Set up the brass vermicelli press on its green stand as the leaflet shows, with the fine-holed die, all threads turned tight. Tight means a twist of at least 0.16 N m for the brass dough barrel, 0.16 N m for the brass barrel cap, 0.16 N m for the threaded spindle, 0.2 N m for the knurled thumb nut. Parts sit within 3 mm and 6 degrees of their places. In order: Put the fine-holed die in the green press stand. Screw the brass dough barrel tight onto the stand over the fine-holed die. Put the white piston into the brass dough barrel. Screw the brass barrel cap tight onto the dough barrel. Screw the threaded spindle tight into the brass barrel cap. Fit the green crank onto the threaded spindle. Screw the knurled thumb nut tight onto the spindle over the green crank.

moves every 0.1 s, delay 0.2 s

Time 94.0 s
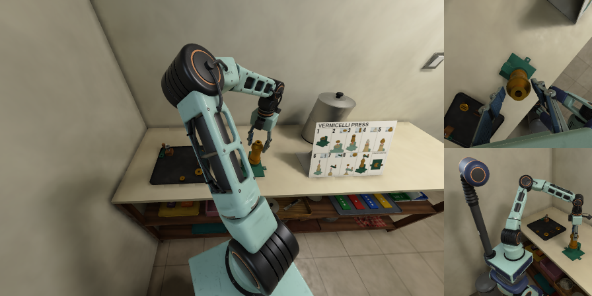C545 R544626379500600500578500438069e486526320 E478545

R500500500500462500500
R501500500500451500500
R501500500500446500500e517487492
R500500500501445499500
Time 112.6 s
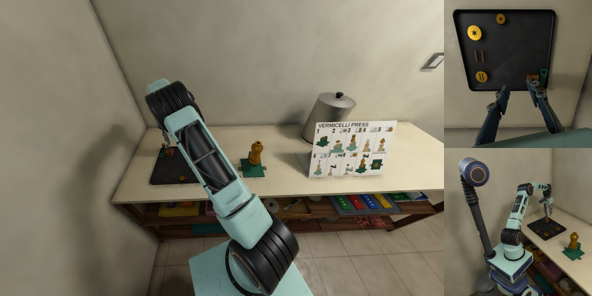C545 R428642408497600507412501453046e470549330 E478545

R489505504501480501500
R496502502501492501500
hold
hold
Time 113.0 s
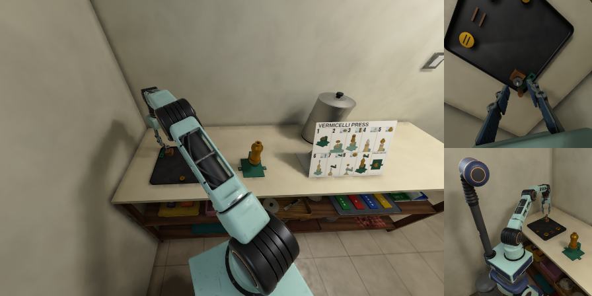C545 R418645410494600505440500420046e469557333 E478545

hold
R501503500
R501507500
R500511500
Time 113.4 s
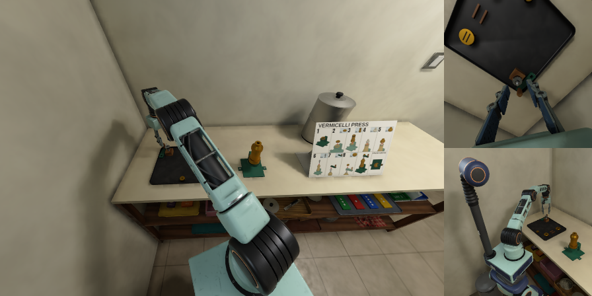C545 R419646410493600506440501420046e469557333 E478545

R500515501
R500517500
R500517500
R500515500
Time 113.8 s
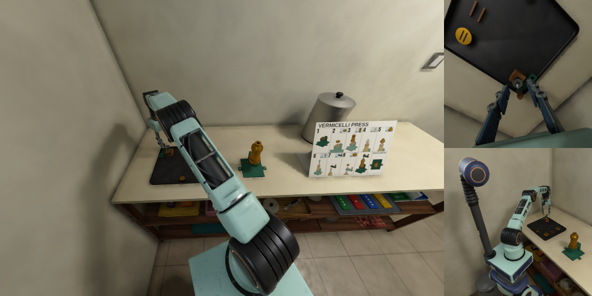C545 R419651410493600506440501420046e469559334 E478545

R500511500
R500506500
hold
hold
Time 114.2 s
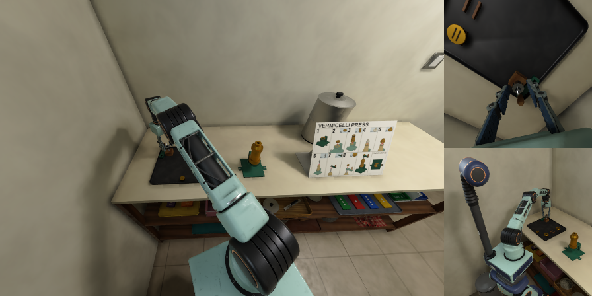C545 R419656410493600506440501420046e468561335 E478545

R500500500499500500469
hold
hold
hold
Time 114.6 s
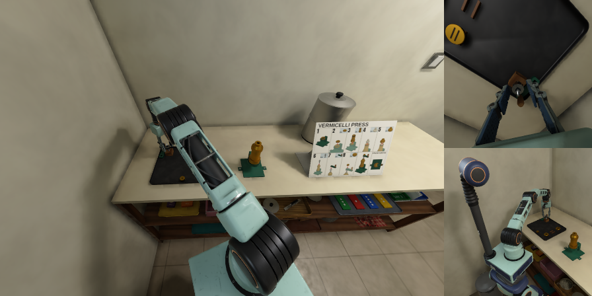C545 R419656410493600505440500420036e468562335 E478545

hold
hold
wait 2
R500493500
R500485500
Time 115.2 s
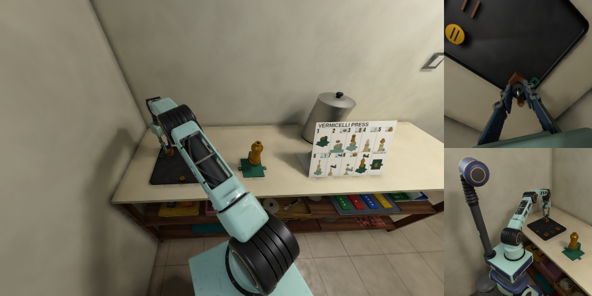C545 R419656410493600505440500420027e468562335 E478545

R503471499501497500500
R508459498500493500500
R519450497500488500500
R531451494500483500500
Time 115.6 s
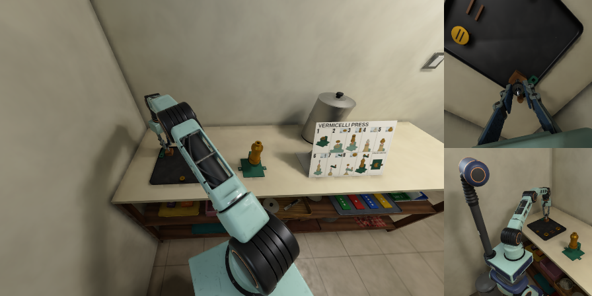C545 R420648410493600505443500418027e471555333 E478545

R542454492500481500500
R548460489499481499500
R553468488499480499500
R556472487499480499500
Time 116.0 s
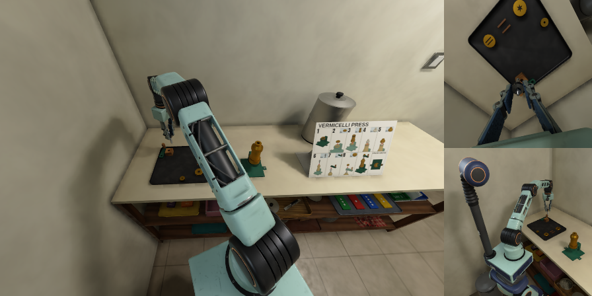C545 R434627407491600504465501406027e483536328 E478545

R560476487500480499500
R561480486500480499500
R561484485499480499500
R561487485499480499500
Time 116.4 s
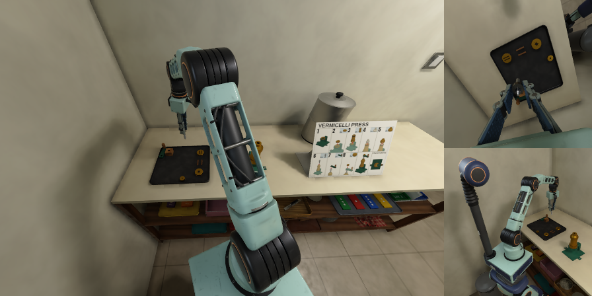C545 R458616401491600502494501400027e499521320 E478545

R563489485499480499500
R563490485499480499500
R562491485499480499500e520488483
R562491484500480499500
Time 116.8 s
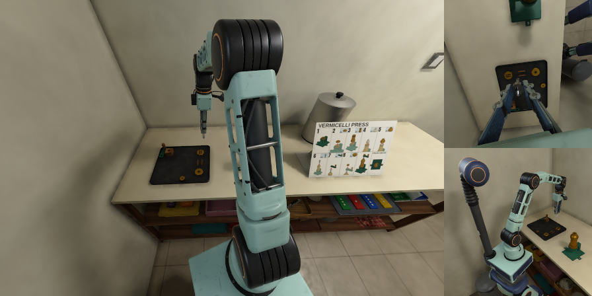C545 R485610394491600498524501403027e512513312 E478545

R562490484500480499500
R562490484500480499500
R562489485499480499500
R560487485499480499500
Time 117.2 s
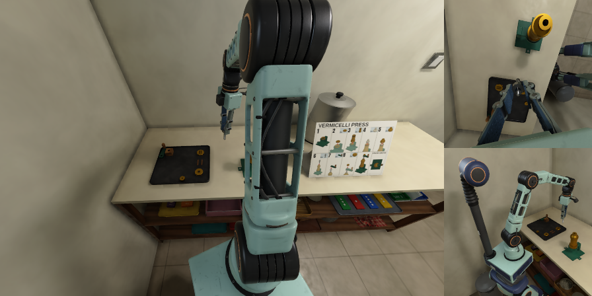C545 R511606387492600496552501414027e520509305 E478545

R554488486500480499500
R546490488500480499500
R532494492500484499500
R519499496500489499500
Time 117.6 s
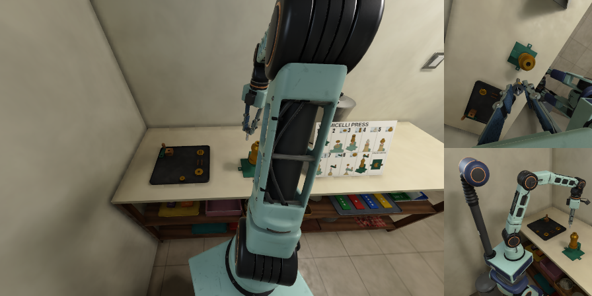C545 R536601380494600494575501433027e526507300 E478545

R508500498500494499500
R502500499
hold
hold
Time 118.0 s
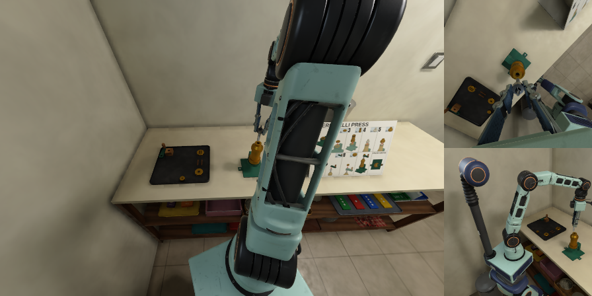C545 R543600378495600493583500445027e527507300 E478545

R501503502
R503507504501501500500
R504510504
R503510503502500501500
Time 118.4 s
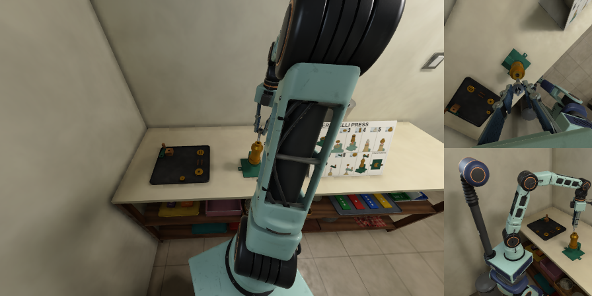C545 R544602379495600494583500444027e528507300 E478545

R501508501
R500505500
R500503500
R500502500500502500500
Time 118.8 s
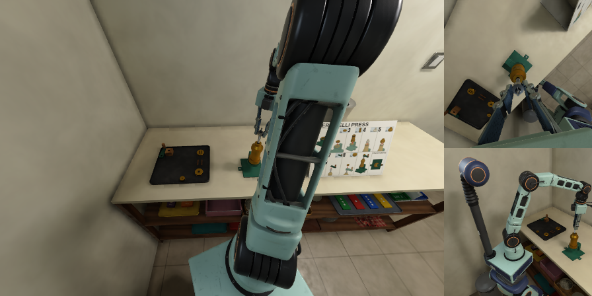C545 R545605380495600495583502444027e528508301 E478545

R500502500500513500500
R500502500500526500500
R500502499500541500500
R500502499500552501500
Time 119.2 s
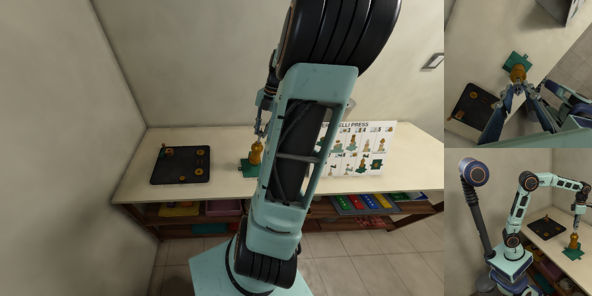C545 R545605380494600497566502425027e528507301 E478545

R500502499500558501500
R500502499499558501500
R500501499500559501500
R500501499500559501500
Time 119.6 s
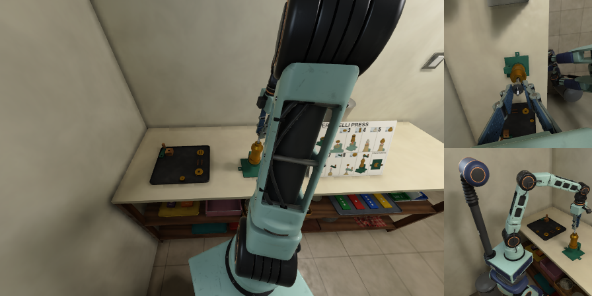C545 R545606379493600502498502400027e526506298 E478545

R499501499500559501500
R499501499500558501500
R499501499500559501500
R499501499500558501500
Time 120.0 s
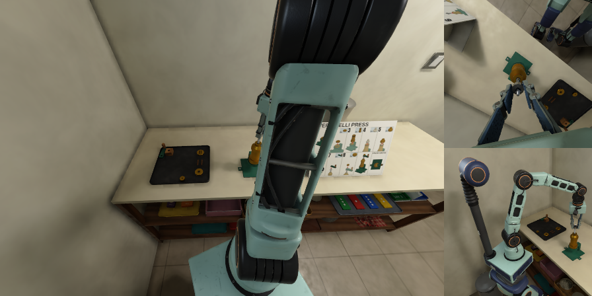C545 R545606379497600507422502437027e523505295 E478545

R499500499500558501500
R499500500500559501500
R499500500500559501500
R499500500500558501500
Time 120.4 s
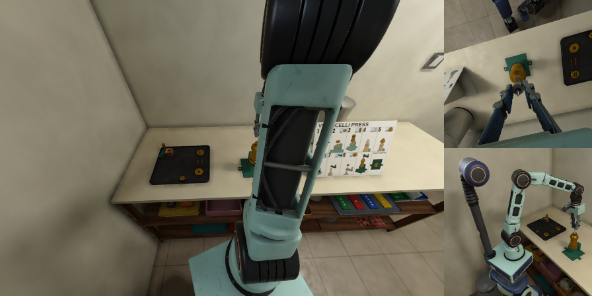C545 R544606379503600507402502518027e520505295 E478545

R499500500500558501500
R499501500500558501500
R499501500500558501500
R499501500500558501500e488505513
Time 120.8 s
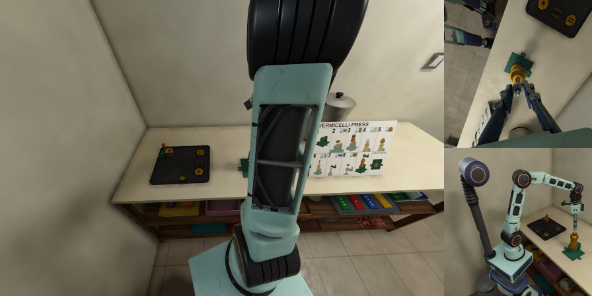C545 R544606379507600502450502587026e516506298 E478545

R499501500500559501500
R499501500500558501500
R499501500500558501500
R500501500500559501500
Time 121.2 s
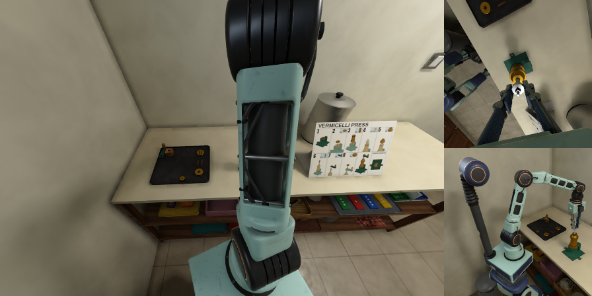C545 R544606380506600496533501594026e512508303 E478545

R500501500499558501500
R500501500499558501500
R500501500499558500500
R500501500500556500500
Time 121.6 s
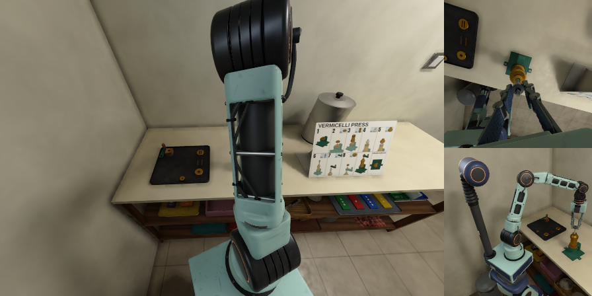C545 R544606380501600493594502535026e508511307 E478545

R500501500500547501500
R500501500500535501500
R499501500500519501500
hold
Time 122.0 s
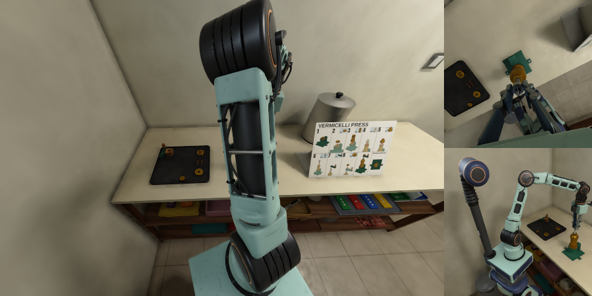C545 R545606380496600494594501467026e505512310 E478545

hold
R499501500500500501513
hold
hold
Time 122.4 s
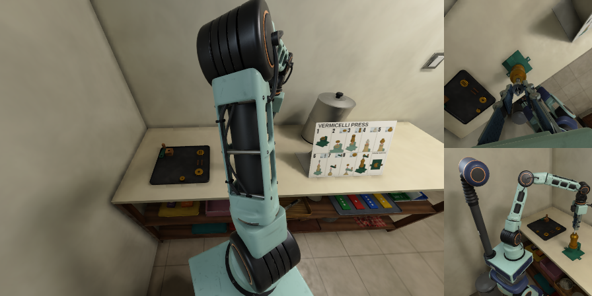C545 R544607380496600494592502462030e505513310 E478545

R501500500500499500500
R501500500500497500500
R500500500500488500500
R500499500500475499500
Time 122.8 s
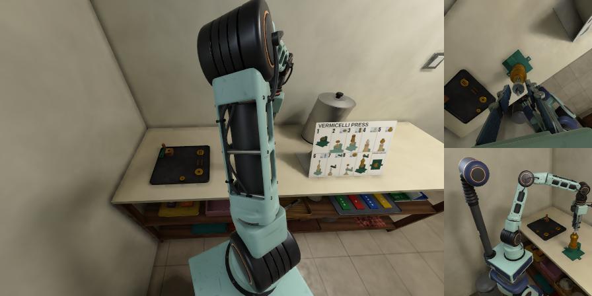C545 R545607380496600494593502463040e505513310 E478545

R500499500501461499500
R500500500501450500500
R500500500501445500500
R500500500502444500500
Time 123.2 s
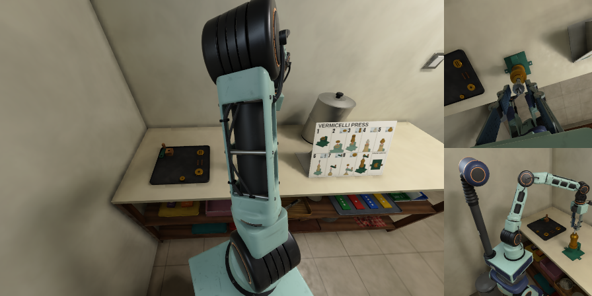C545 R544607380499600494599502517040e508511308 E478545

R500500499502444500500
R500500499501444500500
R499500500501444500500
R500500500501444501500
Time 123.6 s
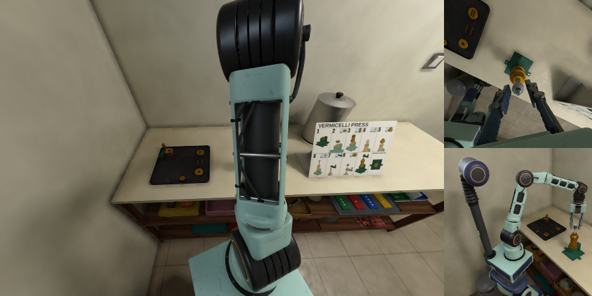C545 R544607380503600497545501589040e512509304 E478545

R500499499500444501500
R501500500500444500500
R500500500500444501500
R500500500500444501500
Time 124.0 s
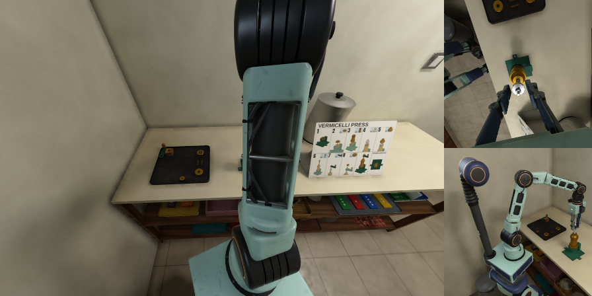C545 R544607379503600500473501596040e516507300 E478545

R500500500500445501500
R500500500499444500500
R500499500499443500500
R500500500499444500500
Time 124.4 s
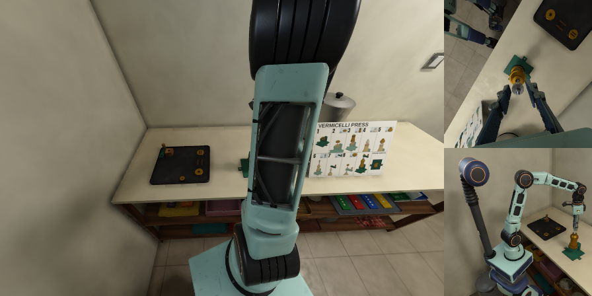C545 R544607379500600501411500545040e519506300 E478545

R500500500500444500500
R500500500500444500500
R500500500500444499500
R500500500500443499500
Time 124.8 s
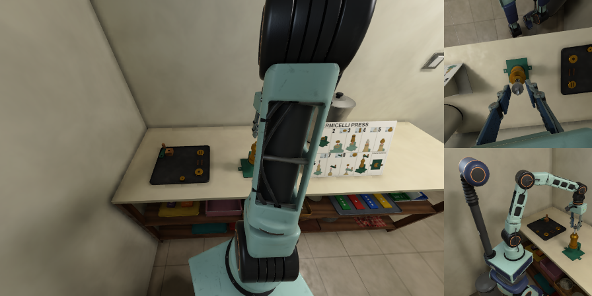C545 R544607379500600500411500454040e522506299 E478545

R500500500500444499500
R500500500500444500500
R500500500500444500500
R500500500500444499500
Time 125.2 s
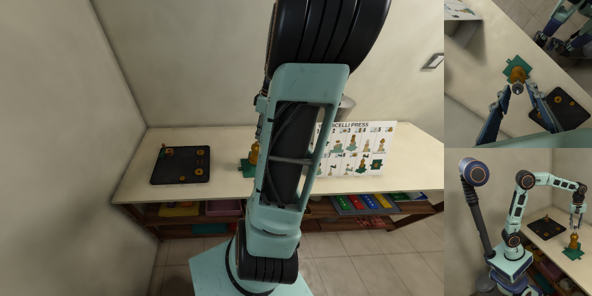C545 R544607379500600500465500406040e524506299 E478545

R500500500500444499500
R500500499500445500500
R501500500500444500500
R500500500500446499500
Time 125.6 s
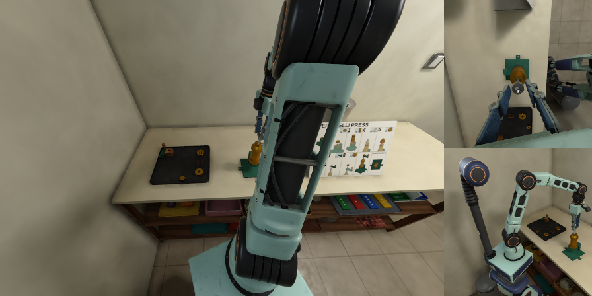C545 R544607379500600500546500411040e526506298 E478545

R499500500500455499500
R500500500500467500475
R500500500500482500500
R500500500500494500500
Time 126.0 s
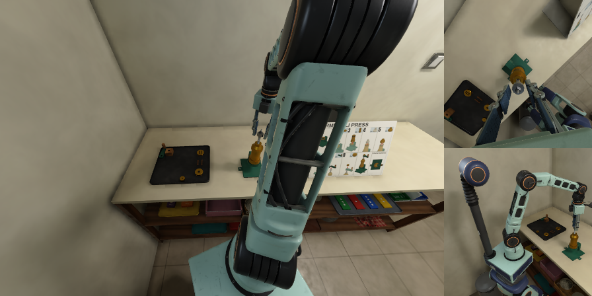C545 R544607379500600500592500462034e528506298 E478545

hold
hold
hold
R500500500500502500500
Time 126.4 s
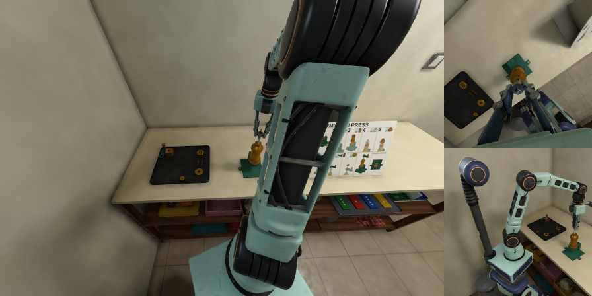C545 R544607379500600500593500464026e528506298 E478545

R500500500500512501500
R500500500500525501500
R499500500500539500500
R499500500500550501500
R500500500501555501500
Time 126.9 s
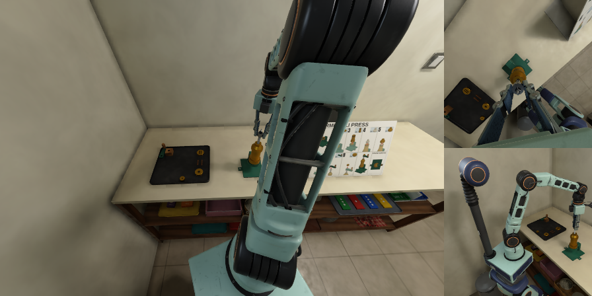C545 R544607379500600500581500441026e527506298 E478545

R500500500500556501500
R500500500500556501500
R500500500501556501500
R500500500501556500500
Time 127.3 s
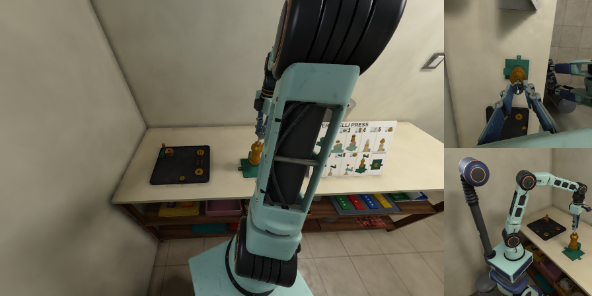C545 R544607379500600499514499401026e525506299 E478545

R500500500500555500500
R500500500500555501500
R500500500500555501500
R499500500500555500500
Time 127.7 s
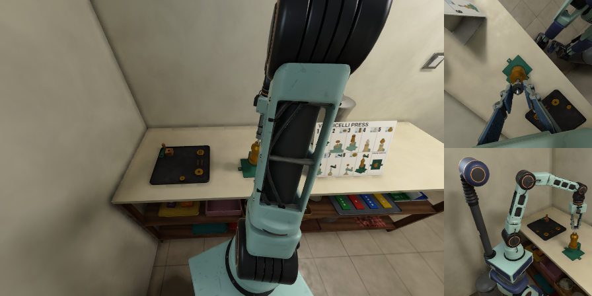C545 R544607379500600500428500431026e523506299 E478545

R499500500500556500500
R500500500500556501500
R500500500500556501500
R499500500500556501500
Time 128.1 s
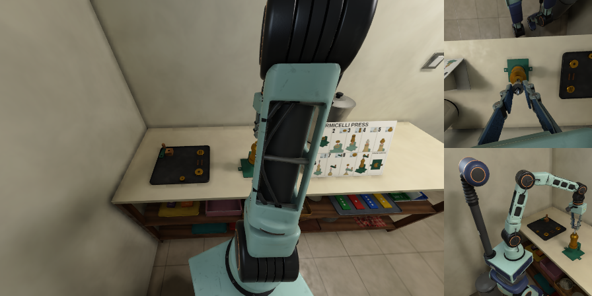C545 R544607379500600500400500496026e521507300 E478545

R499500500500556501500
R499500500501555501500
R499500500501556501500
R499500500501556501500
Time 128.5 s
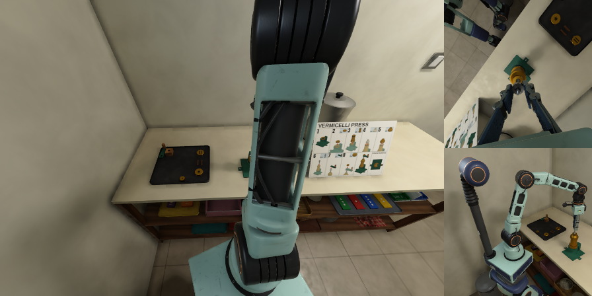C545 R544607379501600500437501578026e518507301 E478545

R499500500500556501500e490502502
R499500500501555501500
R499500500501556501500
R499500500500556501500
